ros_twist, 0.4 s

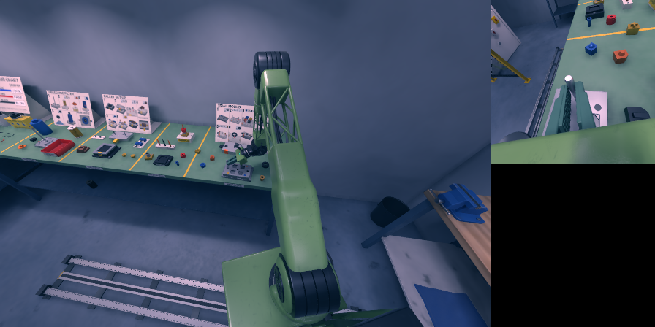R 776 122 82, 9 86 -50, 99 -10 0, 11. Base. Camera 18 176 858, 68 -16 -72, -23 -97 0

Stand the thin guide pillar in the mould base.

twist: {linear: {x: 0.000, y: 0.000, z: -0.025}, angular: {x: 0.02, y: -0.01, z: 0.00}}
gripper: {position: 0.000}
cmd_vel: {linear: {x: 0.000, y: 0.000}, angular: {z: 0.000}}
